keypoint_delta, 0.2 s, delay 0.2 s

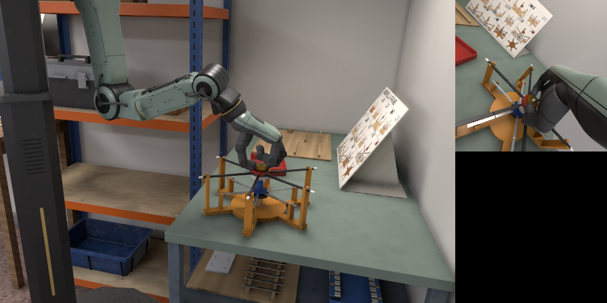R 97 354 908, 4 100 1, 100 -4 2, 10, tips 23 35 129, 24 77 130, 8 53 81, -14 49 72. Base. Camera 470, 1 32 95, 100 -3 0

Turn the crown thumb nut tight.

R499500502511500505485501485t501515494i503485493m500501496r500502496 B500500500
